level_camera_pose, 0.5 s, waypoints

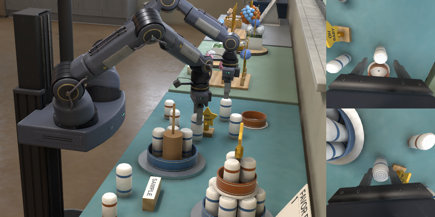R 155 683 1658, 0 100 0, -13 0 99, 45. L 296 650 1888, 0 100 0, 22 0 98, 76. Base. Camera 781, 1 36 93, 100 -3 0
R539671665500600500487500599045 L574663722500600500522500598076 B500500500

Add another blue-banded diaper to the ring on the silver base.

R530650662500600500473500596040
